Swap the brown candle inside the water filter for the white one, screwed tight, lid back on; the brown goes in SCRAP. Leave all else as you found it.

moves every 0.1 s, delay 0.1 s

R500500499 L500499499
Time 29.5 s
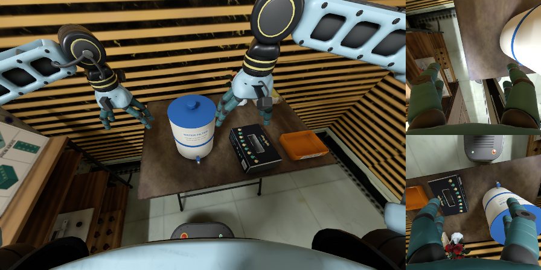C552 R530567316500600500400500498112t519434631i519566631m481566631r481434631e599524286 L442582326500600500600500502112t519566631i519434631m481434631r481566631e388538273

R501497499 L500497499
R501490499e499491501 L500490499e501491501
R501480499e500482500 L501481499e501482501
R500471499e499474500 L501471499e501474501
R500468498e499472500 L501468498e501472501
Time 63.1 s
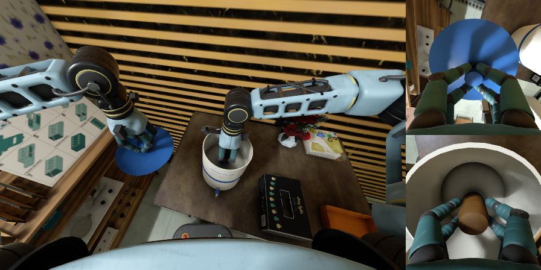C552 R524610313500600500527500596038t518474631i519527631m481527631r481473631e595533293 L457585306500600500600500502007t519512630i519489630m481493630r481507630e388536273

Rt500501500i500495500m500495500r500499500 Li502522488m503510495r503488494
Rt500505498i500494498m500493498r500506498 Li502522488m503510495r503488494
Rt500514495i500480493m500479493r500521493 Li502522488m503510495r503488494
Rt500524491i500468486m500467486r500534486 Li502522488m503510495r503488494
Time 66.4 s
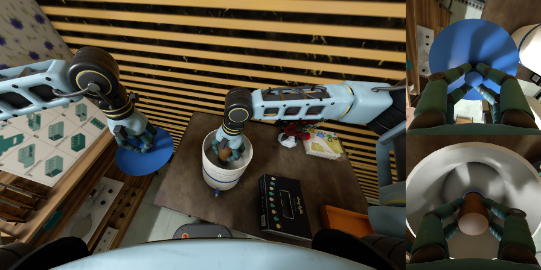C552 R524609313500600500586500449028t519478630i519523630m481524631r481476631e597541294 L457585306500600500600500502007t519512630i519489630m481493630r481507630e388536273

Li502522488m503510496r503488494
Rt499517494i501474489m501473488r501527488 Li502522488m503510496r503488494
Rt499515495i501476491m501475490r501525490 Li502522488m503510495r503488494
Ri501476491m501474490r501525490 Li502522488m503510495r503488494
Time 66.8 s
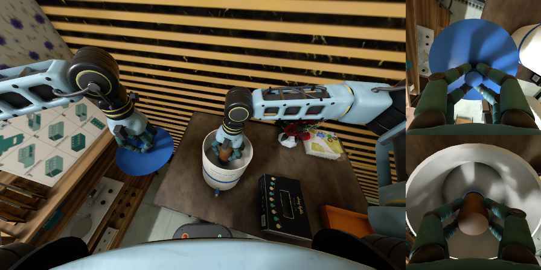C552 R524609313500600500589500454029t519478630i519523630m481524631r481476631e597541293 L457585306500600500600500502007t519512630i519489630m481493630r481507630e388536272

R500496499i501476491m501474490r501525490e498495500 Li502522488m503510495r503488494
R500490499500503500500 Li502522488m503510495r503488494
R501477499500506500500t499516494i501474489m501472488r501527489 Li502522488m503510495r503488494
R502460498500511500500t499515495i501476490m501474489r501525490 Li502522488m503510495r503488494
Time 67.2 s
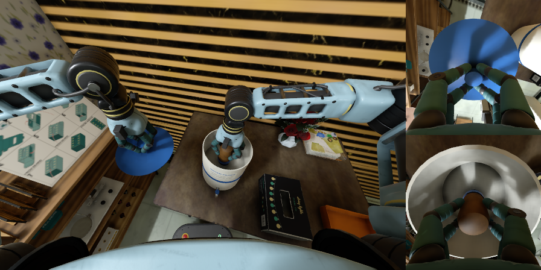C552 R524606313500600500588500452029t519478630i519523631m481524631r481476631e597539293 L457585306500600500600500502007t519512630i519489630m481493630r481507630e388536272

R507444497500516500500t499516494i501474489m501472488r501527489 Li502522488m503510495r503488494
R516432495500521500500t499518494i501471487m501469486r501531486e513473483 Li502522488m503510495r503488494
R531433491500527500500t499520492i501469485m501466483r501534483 Li502522488m503510495r503488494
R549442486500532500500t499520492i501468484m501464482r501536482 Li502522488m503510495r503488494
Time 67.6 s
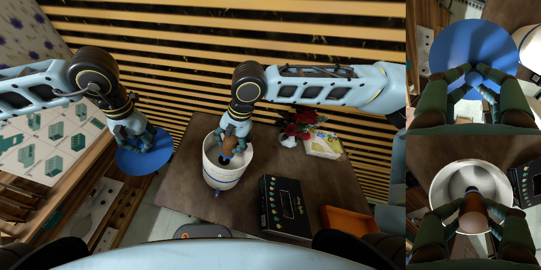C553 R528588312500600500577500436025t519480630i519521630m481524631r481476631e601532288 L457585306500600500600500502007t519512630i519489630m481493630r481507630e389536272

R564460483500537500500i501469484m501464482r501535482 Li502522488m503510495r503488494
R576479480499540500500i501469484m501464482r501536482 Li502522488m503510495r503488494
R581495479499539499500i501469484m501464482r501536482e553521437 Li502522488m503510496r503488494
R583506478499535499500i501469484m501464482r501536482e548528431 Li502522488m503510496r503488494
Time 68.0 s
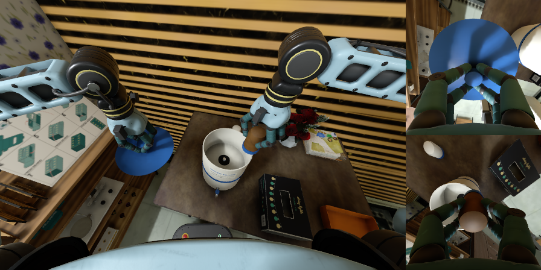C552 R549579308499600501546501411025t520480630i519521630m481524631r481476631e617533272 L457585306500600500600500502007t519512630i519489630m481493630r481507630e388536273

R583512477499531499500i501469485m501464482r501536482 Li502522488m503510495r503488494
R581515475499528499500i501469485m501464482r501536482 Li502522488m503510495r503488494
R580519472499527499500i502469485m501464482r501536482 Li502522488m503510495r503488494
R578522469499527499500i502469484m502464482r502536482 Li502522488m503510495r503488494
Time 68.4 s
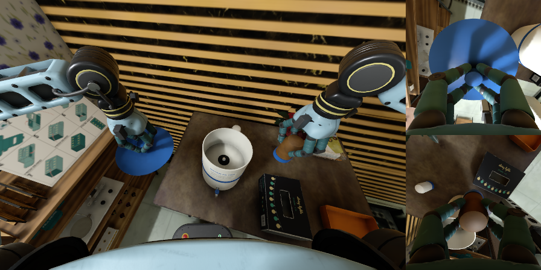C552 R574583301499600501516501401025t520480630i519521630m481524631r481476631e628545249 L457585306500600500600500502007t519512630i519489630m481493630r481507630e388536273

R576525466499528499500i502469485m502464482r502536482 Li502522488m503510495r503488494
R573529462499529499500i502469485m502464482r502536482 Li502522488m503510495r503488494
R569532459499529499500i502469485m502464482r502536482e487528417 Li502522488m503510495r503488494
R566535455499529499500i502469485m502464482r502536482e479511418 Li502522488m503510495r503488494
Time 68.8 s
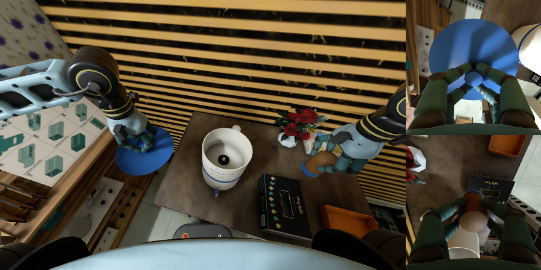C552 R596591291498600501486500401025t520480630i519521630m481524631r481476631e628558224 L457585306500600500600500502007t519512630i519489630m481493630r481507630e388536273

R564537452499529498500i502469485m502464482r502536482e473503421 Li502522488m503510495r503488494
R563538450499529498500t498519493i502469485m502464482r502536482e469498429 Li502522488m503510495r503488494
R561539449499530498500i502469485m502464482r502536482e466502437 Li502522488m503510495r503488494
R561539449499534498500i502469485m502464482r502536482e467502449 Li502522488m503510495r503488494
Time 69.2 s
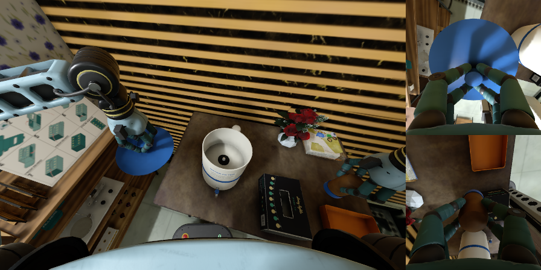C552 R616603277498600501457500410025t519480630i519521630m481524631r481476631e619559201 L457585306500600500600500502007t519512630i519489630m481493630r481507630e388537273

R559541450499536498500i502469485m502464482r502536482e469504459 Li502522488m503510496r503488494
R558543450499536498500i502469485m502464482r502536482e472505467 Li502522488m503510496r503488494
R553545453499529499500i502469485m502464482r502536482e479496475 Li502522488m503510495r503488494
R546546458500520499500i502469485m502464482r502536482e488484485 Li502522488m503510495r503488494
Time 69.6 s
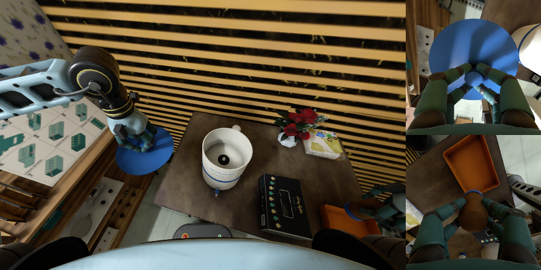C552 R633616263499600500427499431025t519480630i519521630m481524631r481476631e610560190 L457585306500600500600500502007t519512630i519489630m481493630r481507630e388537273

R536542467i502469485m502464482r502536482e497472493 Li502522488m503510495r503488494
R524534478500506498500i502469485m502464482r502536482e502472499 Li502522488m503510495r503488494
R513523487i502469485m502464482r502536482e505478504 Li502522488m503510495r503488494
R506512493i502469485m502464482r502536482 Li502522488m503510495r503488494
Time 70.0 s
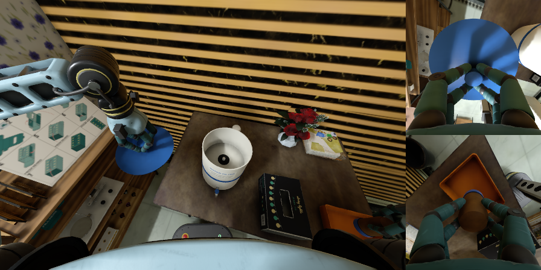C552 R643628255499600501421500439025t519480630i519521630m481524631r481476631e610553188 L457584306500600500600500502007t519512630i519489630m481493630r481507630e388537273

Ri502469485m502464482r502536482 L499500499i502522488m503510495r503488494
Ri502469485m502464482r502536482 Li502522488m503510495r503488494
Ri502469485m502464482r502536482 Li502522488m503510495r503488494
Ri502469485m502464482r502536482 Li502522488m503510495r503488494
R499499499i502469485m502464481r502536481 Li502522488m503510495r503488494
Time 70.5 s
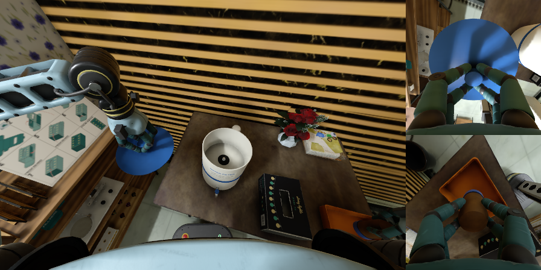C552 R643630254500600500421500439025t519480630i519521630m481524631r481476631e610552189 L457585306500600500600500502007t519513630i519489630m481493630r481507630e388537273

Ri502470485m502464481r502536481 Li502522487m503510495r503488494
Ri503470485m502464481r502536481 Li502522487m503510495r503488494
R498500499i503470485m502464481r502536481 Li502522488m503510495r503488494
Ri503469485m503464481r503536481 Li502522488m503510495r503488494
Ri503470485m503464481r503536481 Li502522488m503510495r503488494
Ri503470485m503464481r503536481 Li502522488m503510495r503488494
Rt498518493i503470485m503464481r503536481 Li502522488m503510495r503488494
Ri503470485m503464481r503536481 Li502522488m503510495r503488494
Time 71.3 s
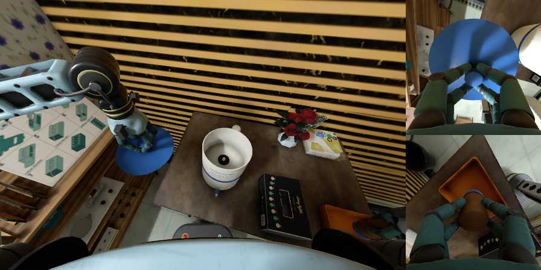C552 R643630254500600500421500439025t519480630i519521630m481524631r481476631e610552189 L457585306500600500600500502007t519513630i519489630m481493630r481507630e388537273

Ri503470485m503464481r503536481 Li502522488m503510496r503488494
R499500499i503470485m503464481r503536481 Li502522488m503510496r503488494
R499504499i503470485m503464481r503536481 Li502522488m503510495r503488494
R499511499i503470485m503464481r503536481e505495505 Li502522488m503510495r503488494
R499522499i503470485m503464481r503536481e508492509 Li502522488m503510495r503488494
R499531499i503470485m503464481r503536481 Li502522488m503510495r503488494
R499533499i503470485m503464481r503536481 Li502522488m503510495r503488494
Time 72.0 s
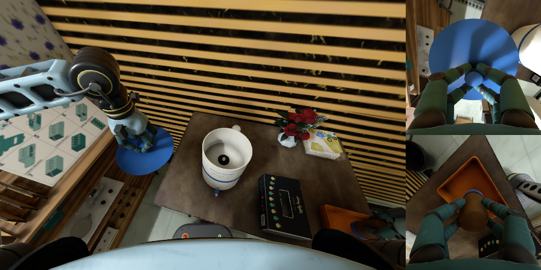C552 R643634254500600500421500439025t519480630i519521630m481524631r481476631e612550191 L457585306500600500600500502007t519513630i519489630m481493630r481507630e388537273

R500528499500500500500i503470485m503464481r503536481 Li502522488m503510495r503488494
R499520499i503470485m503464481r503536481 Li502522488m503510495r503488494
R499514499t499514496i502476491m502471488r502529488 Li502522488m503510495r503488494
Rt500505499i501492498m501490497r501510497 Li502522488m503510495r503488494
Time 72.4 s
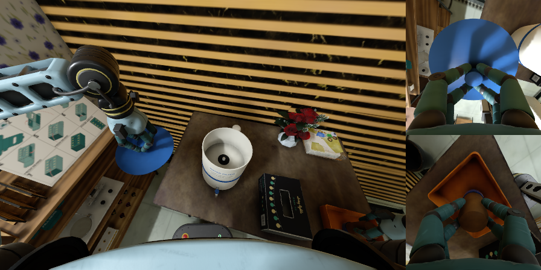C552 R643642254500600500421500439025t519480630i519521630m481524631r481476631e614551193 L457584306500600500600500502007t519513630i519489630m481493630r481507630e388536273

R499507499t500499500i500501500m500501500r500499500 Li502522488m503510495r503488494
Rt500497500i500503500m500504500r500497500 Li502522488m503510495r503488494
Rt499496500i500506500m500506500r500496500 Li502522488m503510495r503488494
Rt499490500i500511501m500509500r500493500 Li502522488m503510495r503488494
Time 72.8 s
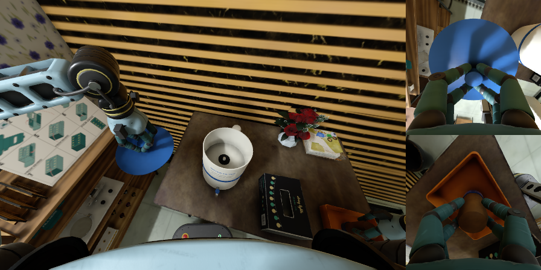C552 R643644254500600500421500439030t520476630i519523630m481527631r481472631e615551194 L457584306500600500600500502007t519513630i519489630m481493630r481507630e389536274

Rt499489500i500512501r500492500 Li502522488m503510495r503488494
Rt500493501i500508501m500503501r500496501 Li502522488m503510495r503488494
Ri500503501r500499501 Li502522488m503510495r503488494
Rr500501500 Li502522488m503510495r503488494
